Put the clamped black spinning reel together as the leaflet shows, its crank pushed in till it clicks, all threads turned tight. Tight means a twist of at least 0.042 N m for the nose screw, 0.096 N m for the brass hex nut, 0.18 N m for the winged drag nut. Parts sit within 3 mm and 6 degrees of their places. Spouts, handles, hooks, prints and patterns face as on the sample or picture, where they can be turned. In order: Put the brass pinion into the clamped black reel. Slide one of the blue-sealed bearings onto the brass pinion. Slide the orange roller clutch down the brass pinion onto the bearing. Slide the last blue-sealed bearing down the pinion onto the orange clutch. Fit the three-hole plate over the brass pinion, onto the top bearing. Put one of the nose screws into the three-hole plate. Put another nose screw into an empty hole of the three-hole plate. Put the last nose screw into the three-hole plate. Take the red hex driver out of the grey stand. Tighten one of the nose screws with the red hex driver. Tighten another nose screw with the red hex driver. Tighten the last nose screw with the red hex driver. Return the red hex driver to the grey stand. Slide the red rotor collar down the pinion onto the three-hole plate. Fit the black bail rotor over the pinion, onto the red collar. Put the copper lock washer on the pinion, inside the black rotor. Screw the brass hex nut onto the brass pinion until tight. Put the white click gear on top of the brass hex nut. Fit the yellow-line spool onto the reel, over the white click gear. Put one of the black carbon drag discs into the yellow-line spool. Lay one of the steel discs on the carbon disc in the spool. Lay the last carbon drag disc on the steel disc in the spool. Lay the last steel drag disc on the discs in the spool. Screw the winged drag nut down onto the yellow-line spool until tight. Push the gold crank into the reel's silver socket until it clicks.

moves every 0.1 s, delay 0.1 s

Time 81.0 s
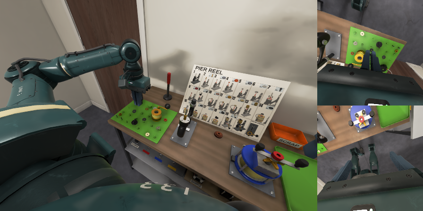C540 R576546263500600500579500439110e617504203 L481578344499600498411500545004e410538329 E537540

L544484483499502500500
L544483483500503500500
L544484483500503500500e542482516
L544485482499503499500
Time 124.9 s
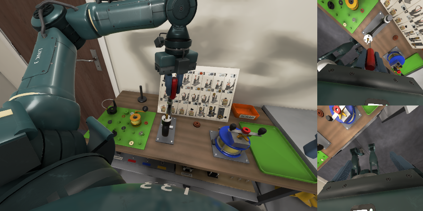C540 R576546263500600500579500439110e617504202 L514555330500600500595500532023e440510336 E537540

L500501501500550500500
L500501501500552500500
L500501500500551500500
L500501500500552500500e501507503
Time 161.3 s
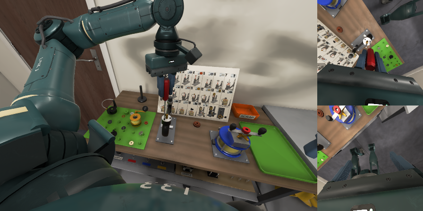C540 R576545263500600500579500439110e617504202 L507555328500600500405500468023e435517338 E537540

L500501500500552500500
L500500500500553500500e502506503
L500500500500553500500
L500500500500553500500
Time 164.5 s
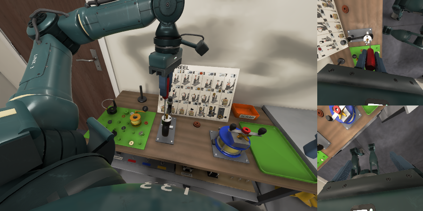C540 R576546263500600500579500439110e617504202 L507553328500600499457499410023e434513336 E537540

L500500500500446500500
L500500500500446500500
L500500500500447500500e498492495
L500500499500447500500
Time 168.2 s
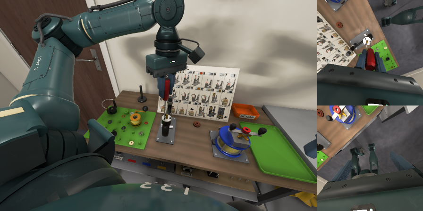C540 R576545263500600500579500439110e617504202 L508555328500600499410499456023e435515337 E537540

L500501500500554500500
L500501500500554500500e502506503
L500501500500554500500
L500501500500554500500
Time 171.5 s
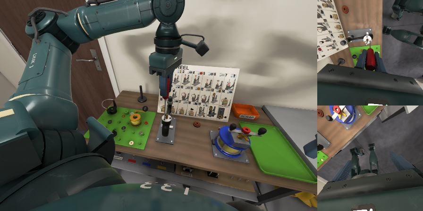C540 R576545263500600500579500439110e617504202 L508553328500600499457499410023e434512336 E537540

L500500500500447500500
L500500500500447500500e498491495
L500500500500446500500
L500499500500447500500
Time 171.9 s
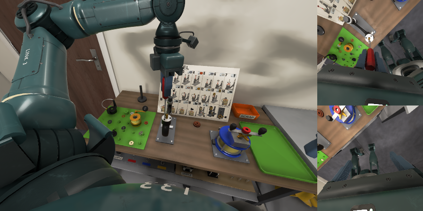C540 R576545263500600500579500439110e617504202 L508553328500600500536500407023e433509334 E537540

L500500500499447500500e499491495
L500500500499446500500
L500500500500446500500
L500500500500447500500e499490493
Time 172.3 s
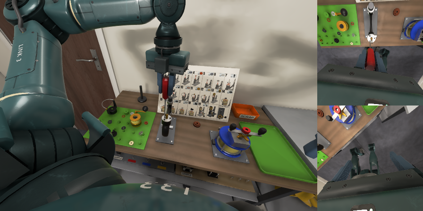C540 R576546263500600500579500439110e617504202 L508553328500600500593500463023e433505332 E537540

L500500500500447500500
L500499500500447500500
L500500500500450500500e500490493
L500500500500469500500
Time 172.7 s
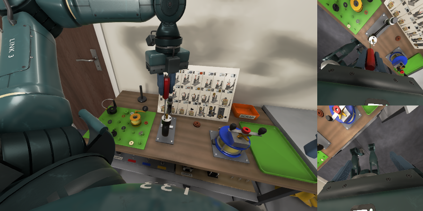C540 R576545263500600500579500439110e617504202 L507553328500600500591500542023e432501329 E537540

L500499500500489500500
L500500500
hold
hold
hold
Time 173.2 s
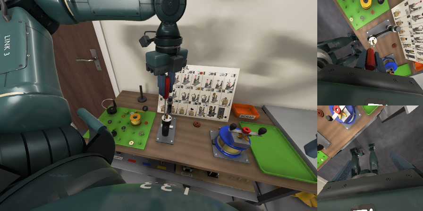C540 R576545263500600500579500439110e617504202 L508553328500600500582500558023e432499328 E537540

L500501500
L500505500
L500507500500504500500
L500505500500523500500
L500502500501543500500
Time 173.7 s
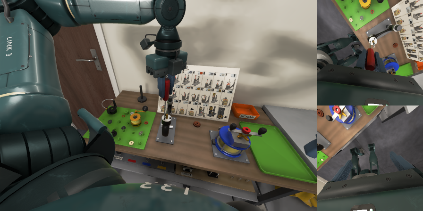C540 R576545263500600500579500439110e617504202 L507555328500600500586500552023e432500328 E537540

L499502500501552500500e499509506
L499502501500554500500
L500502501500553500500
L500502501500554500500e501508505
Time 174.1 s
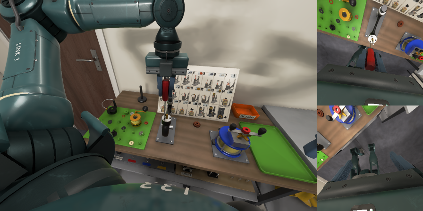C540 R576546263500600500579500439110e617504202 L507555328500600500597500477023e432504331 E537540

L500502500501554500500
L500502500501554500500
L500502501500555500500e500509504
L500502501500554500500
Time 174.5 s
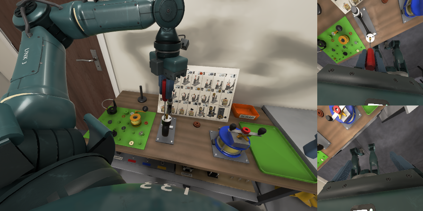C540 R576546263500600500579500439110e617504202 L507555328500600500550500413023e433508334 E537540

L500502500500553500500
L500502500500553500500e501507504
L500502500500554500500
L500502500500555500500
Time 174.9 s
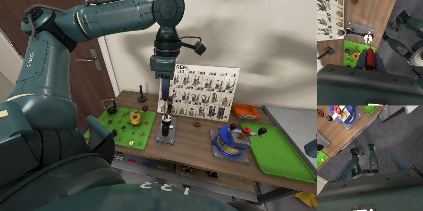C540 R576545263500600500579500439110e617504202 L507555328500600500471500404023e433511335 E537540

L500502500500554500500e501506503
L500502501500554500500
L500502500500554500500
L500502500500554500500e501506503
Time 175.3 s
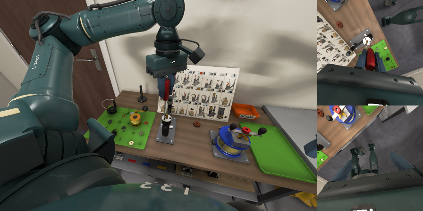C540 R576545263500600500579500439110e617504202 L508555328499600500410499456023e434514337 E537540

L500502500500554500500
L500502500500554500500
L500502500500554500500e501507503
L500502500500555500500
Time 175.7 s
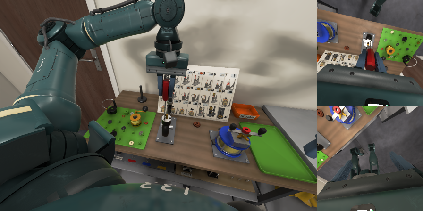C540 R576545263500600500579500439110e617504202 L508555328499600500406499535023e435517338 E537540

L500502500500555500500
L500502500500553500500e501506502
L500502500500554500500
L500502500500550500500
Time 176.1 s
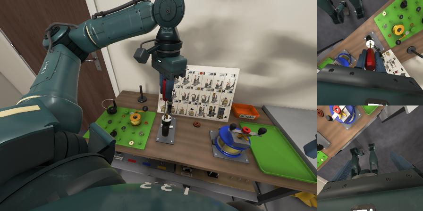C540 R576545263500600500579500439110e617504202 L508555328500600500461500592023e436520340 E537540

L500502500500532500500
L500502500500511500500
hold
hold
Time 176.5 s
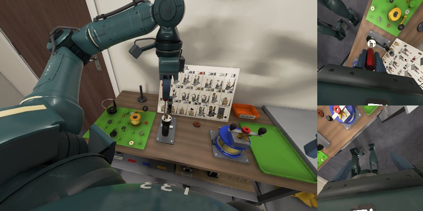C540 R576545263500600500579500439110e617504202 L508555328500600500499500600023e437522340 E537540

L500499500
L500496500e499494498
L500494500e499496499
L500495500e500499500
L500498500e500499500
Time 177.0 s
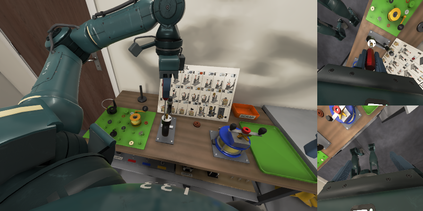C540 R576545263500600500579500439110e617504202 L508554328500600500499500600023e437521340 E537540

L500499500500496500500e499497499
L500500500500477500500
L500500500499457500500
L500499500499449500500e497494497
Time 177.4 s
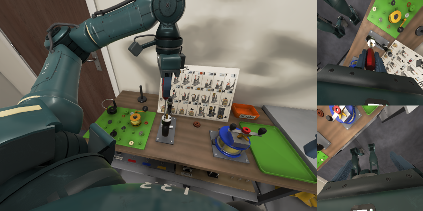C540 R576545263500600500579500439110e617504202 L508553328500600500484500599023e437520340 E537540

L500500500500447500500
L500500500500446500500
L500500501500447500500e497493497
L500500501500446500500
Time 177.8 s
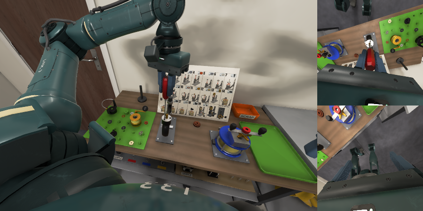C540 R576545263500600500579500439110e617504202 L508553328500600499418500558023e436518339 E537540

L500500500500446500500
L499500500500447500500e498492496
L499500500500447500500
L500499500500446500500
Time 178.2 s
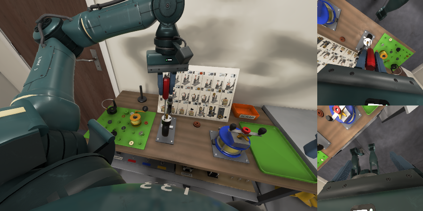C540 R576546263500600500579500439110e617504202 L507554328500600500402500480023e434515337 E537540

L500500500499446500500e499493496
L500500500499446500500
L500499500500447500500e498491495
L500499500500446500500
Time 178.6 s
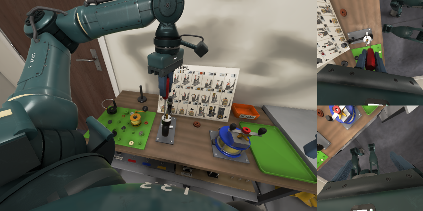C540 R576545263500600500579500439110e617504202 L507553328500600499448500415023e434512336 E537540

L500500499500447500500
L500501499500447500500e499491495
L500500500500446500500
L500499500499446500500
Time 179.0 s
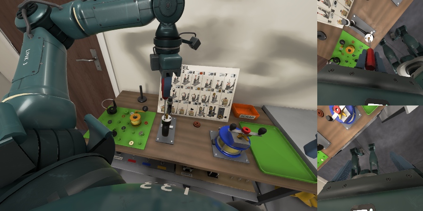C540 R576545263500600500579500439110e617504202 L507554328500600500527500404023e433508333 E537540

L500500500499447500500e499491494
L500500500500446500500
L500499500500446500500
L500499500500446500500e499490494
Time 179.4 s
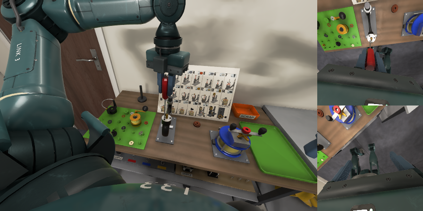C540 R576545263500600500579500439110e617504202 L507553328500600500589500454023e432504331 E537540

L500500500500447500500
L500500499500447500500
L500500500500451500500e500498498
L500500500500469500500
